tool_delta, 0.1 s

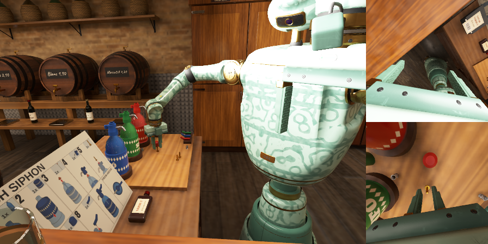R -154 481 1016, 0 100 0, 87 0 50, 24. L 190 122 273, 0 100 0, -56 0 83, 110. Base. Camera 531, -1 33 95, 100 4 0

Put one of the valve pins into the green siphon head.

R500500500500500500476 L500500500
